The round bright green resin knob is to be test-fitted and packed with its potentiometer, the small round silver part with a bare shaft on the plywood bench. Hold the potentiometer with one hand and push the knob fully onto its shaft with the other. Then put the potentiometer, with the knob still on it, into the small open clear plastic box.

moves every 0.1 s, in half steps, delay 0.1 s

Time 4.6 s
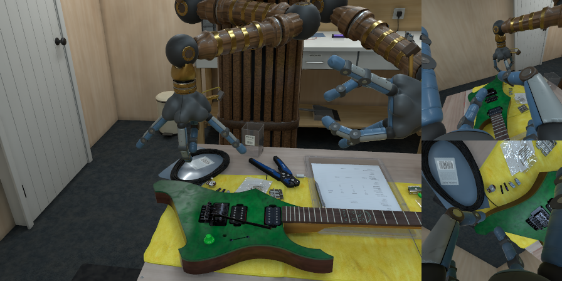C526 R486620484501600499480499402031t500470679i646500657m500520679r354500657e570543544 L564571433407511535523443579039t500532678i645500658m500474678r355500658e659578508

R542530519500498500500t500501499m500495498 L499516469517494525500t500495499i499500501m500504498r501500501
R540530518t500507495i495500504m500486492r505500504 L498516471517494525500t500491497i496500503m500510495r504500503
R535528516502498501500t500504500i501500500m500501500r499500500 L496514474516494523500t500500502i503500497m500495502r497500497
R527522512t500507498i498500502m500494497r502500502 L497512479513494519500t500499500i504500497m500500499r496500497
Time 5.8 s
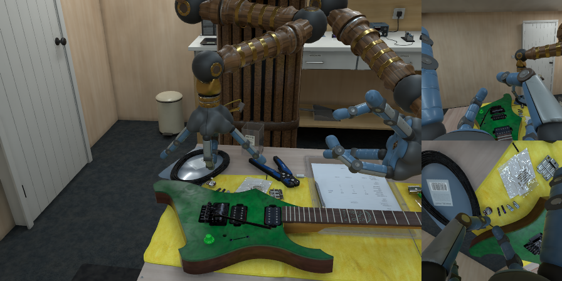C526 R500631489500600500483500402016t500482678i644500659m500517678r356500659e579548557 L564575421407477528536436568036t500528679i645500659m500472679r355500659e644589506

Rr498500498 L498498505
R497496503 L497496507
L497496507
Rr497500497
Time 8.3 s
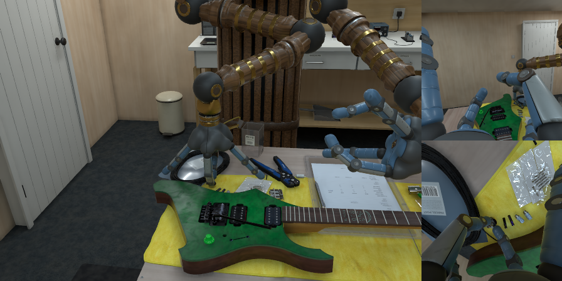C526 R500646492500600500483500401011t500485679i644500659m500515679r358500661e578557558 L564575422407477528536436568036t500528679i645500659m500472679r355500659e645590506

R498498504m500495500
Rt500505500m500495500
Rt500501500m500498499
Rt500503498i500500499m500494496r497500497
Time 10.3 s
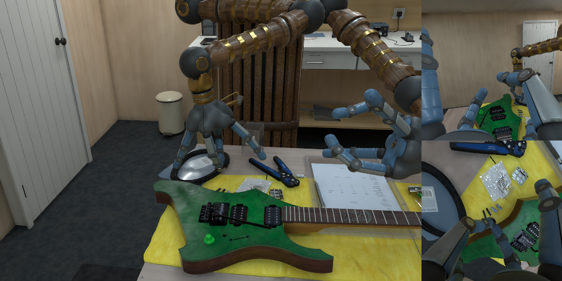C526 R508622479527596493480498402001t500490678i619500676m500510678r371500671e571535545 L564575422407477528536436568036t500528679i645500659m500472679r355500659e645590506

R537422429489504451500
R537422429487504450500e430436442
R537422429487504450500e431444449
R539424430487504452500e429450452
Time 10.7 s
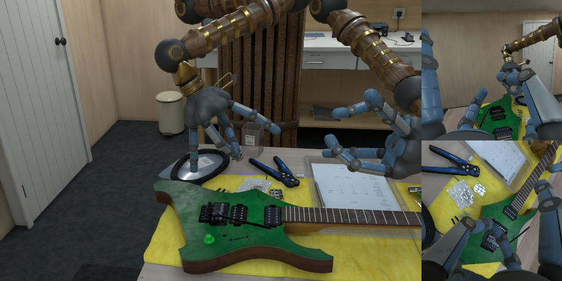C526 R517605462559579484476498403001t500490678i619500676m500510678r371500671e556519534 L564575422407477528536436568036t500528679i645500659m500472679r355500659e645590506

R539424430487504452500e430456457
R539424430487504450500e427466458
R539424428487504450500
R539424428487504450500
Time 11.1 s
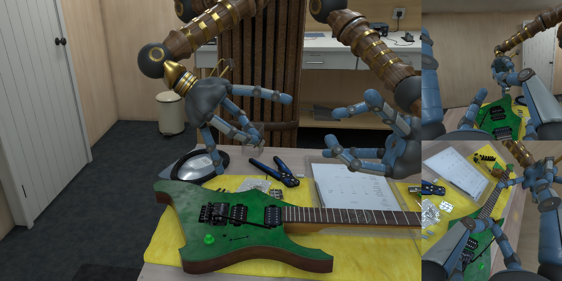C526 R527588445582553476473498404001t500490678i619500676m500510678r371500671e542510526 L564575422407477528536436568036t500528679i645500659m500472679r355500659e645590506

R542428431487506452500
R545440439488506459500
R554452450492504470500
R560472464495502482500e498512495
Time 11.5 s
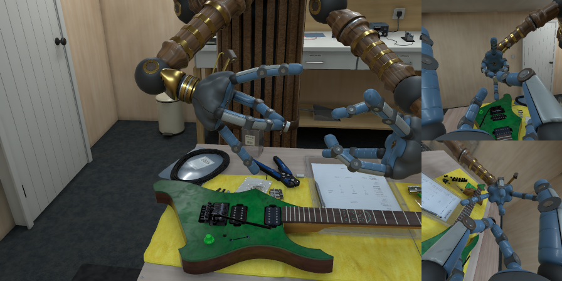C526 R538573431592525471470500404001t500490678i619500676m500510678r371500671e533506522 L564575422407477528536436568036t500528679i645500659m500472679r355500659e645590506

R566488475497502492500
R555496485
R534498493
R513500500
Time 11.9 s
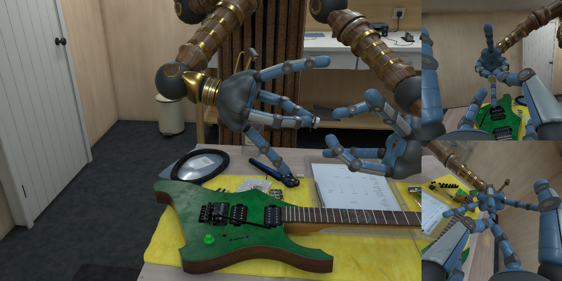C526 R549571426593522471470500405001t500490678i619500676m500510678r371500671e536506523 L564575422407477528536436568036t500528679i645500659m500472679r355500659e645590506

hold
hold
R500498504498500499500
hold
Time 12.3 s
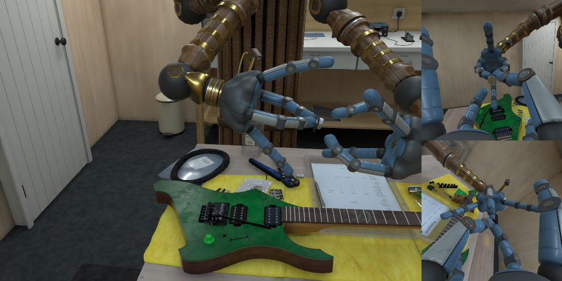C526 R550572426593521470470500405001t500490678i619500676m500510678r371500671e536506524 L564575422407477528536436568036t500528679i645500659m500472679r355500659e645590506

hold
R502500501
R510500498
R518502495
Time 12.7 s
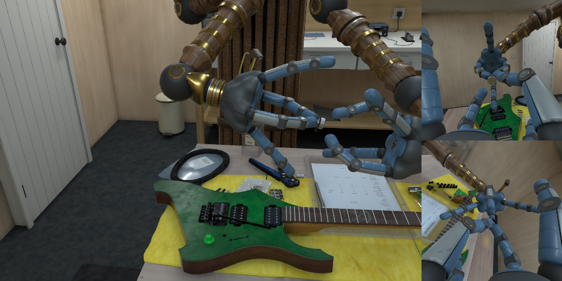C526 R551572426593521470470499405001t500490678i619500676m500510678r371500671e537506524 L564575422407477528536436568036t500528679i645500659m500472679r355500659e645590506

R525502494t500508495i499500500m499490494
R520502496
R512500499
R504498502i498500501m501490495
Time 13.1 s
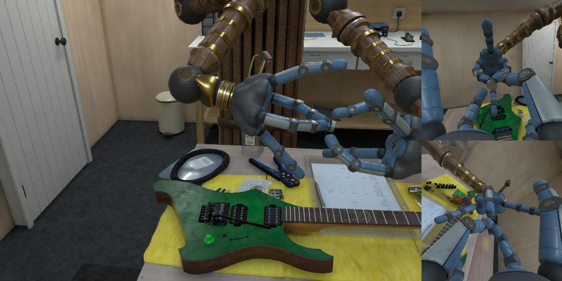C526 R555573424593521470470499405001t500490678i618500676m499511678r371500671e538507524 L564575422407477528536436568036t500528679i645500659m500472679r355500659e645590506

hold
hold
hold
Rt500507496i499500500m501489493 Lt500498500m500502500
Lt500495500m500505500
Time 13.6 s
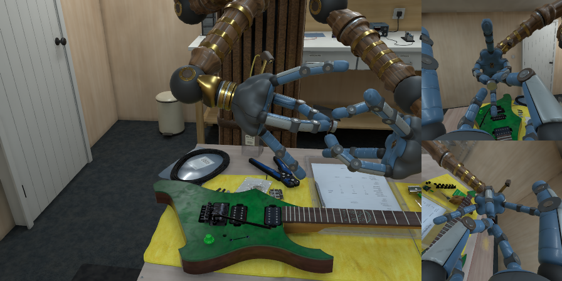C526 R556573424593521470470499405001t500491678i616500677m499511679r371500671e538507524 L564575422407477528536436568036t500528679i645500659m500472679r355500659e645590506

hold
Lt500495500m500505500
Lt500495500m500505500
Lt500495500m500505500
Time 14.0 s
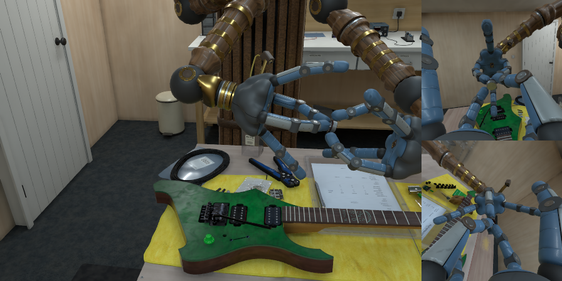C526 R556573424593521470470499405001t500490678i615500677m500511678r371500671e538507524 L564575422407477528536436568026t500523679i645500659m500477679r355500659e645590506

Lt500495500m500505500
Lt500500499m500502499
Lt500496497i499500500m500508495r501500500
Lt500491494i496500503m500514491r504500503
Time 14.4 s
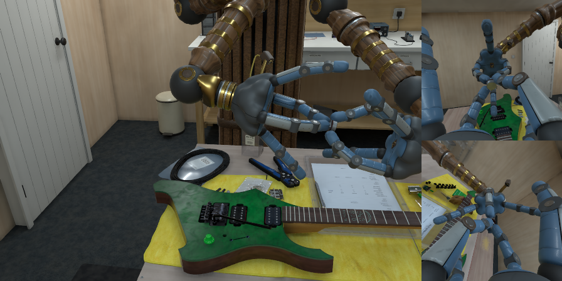C526 R556573424593521470470499405001t500490678i615500677m500511678r371500671e538507524 L564575422407477528536436568020t500519679i645500659m500480680r355500659e645590506

Lt500488494i492500506m500518490r508500506
Li493500506m500516491r507500506
Lt500489494i495500504r505500504
Li497500502r503500502
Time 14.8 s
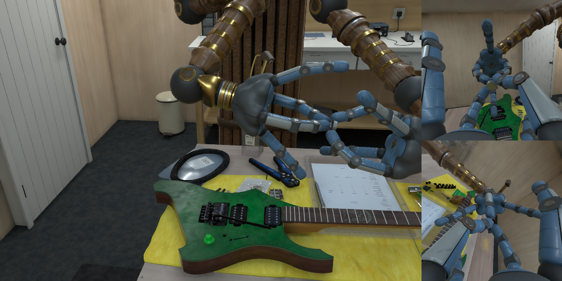C526 R556573424593521470470499405001t500490678i615500677m499511678r371500671e538507524 L564575422407477528536436568017t500518678i633500668m500482678r367500668e645590506

Li497500502r503500502
hold
Li497500502r503500502
Rt500505497m501492496
Rt500502499m500497499
Rt500499500m500501500
Rt500499500m500501500
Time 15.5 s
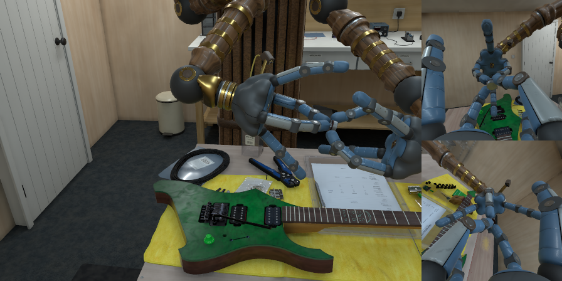C526 R556573424593521470470499405001t500490678i615500677m499511679r371500671e538507524 L564575422407477528536436568017t500518678i628500672m500481678r372500672e645590506

Rt500498499m500502499
Rt500498499m500502499
Rt500494500i506500497m500506500r497500498
Rt500493501i517500491m501507501r492500494
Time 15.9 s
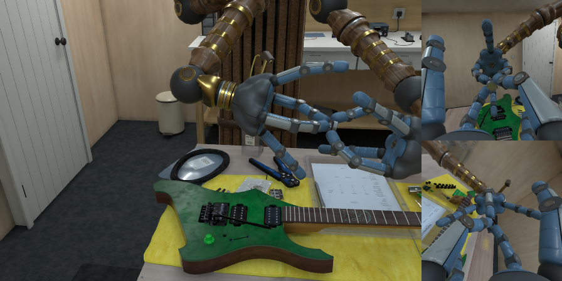C526 R556573424593521470470499405005t500488678i615500677m499513678r371500671e538507524 L564575422407477528536436568017t500518678i628500672m500481678r372500672e645590506

Ri520500488r493500495
Ri520500488r487500490
Rt500498501i515500490
Rt500498501i511500492
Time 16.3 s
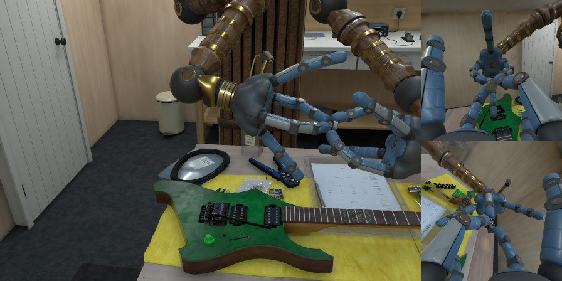C526 R556573424593521470470499405018t500482678i638500665m500520679r362500665e538507524 L564575422407477528536436568017t500518678i628500672m499481678r372500672e645590506

Rt500498501r495500496
R491496505i504500497r495500496
R479494508
R461490513
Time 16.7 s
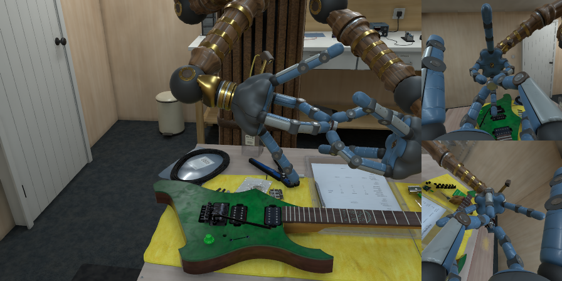C526 R555573424593521470470499405020t500480679i644500659m500520679r356500660e538507524 L564575422407477528536436568017t500518678i628500672m499481678r372500672e645590506

R447488515e478506486
R431492511500498500500r498500498e468514479
R424500503499496502500e454524470
R427508496492488507500
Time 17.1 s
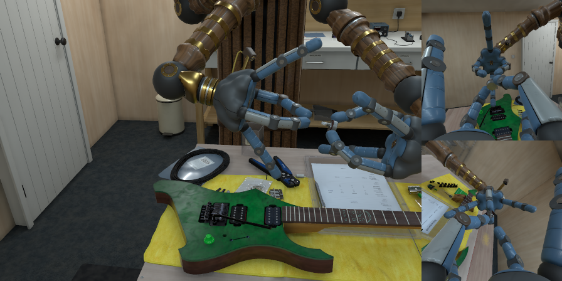C526 R542571426593521470470499405020t500480679i646500658m500520679r356500659e531507521 L564575422407477528536436568017t500518678i628500672m499481678r372500672e645590506

R440516492486480511500
R455522493480472515500r497500497
R469526495476466520500e442550467 Lm502516491
R476524496475466522500e439538470
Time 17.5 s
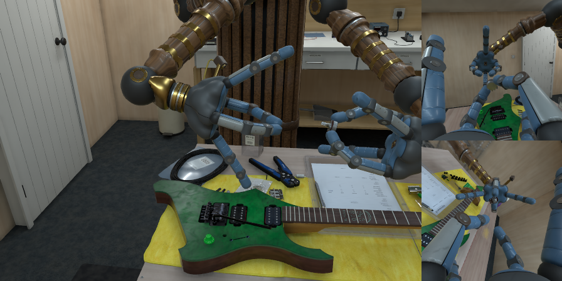C526 R531575425594527481484488402020t500480679i646500658m500520679r356500660e523514515 L564575422407477528536436568017t500518678i628500672m499481678r372500672e645590506

R476522496476466520500
R475524497476466520500
R476524496475466522500e439534479
R476524496475466522500e439528483
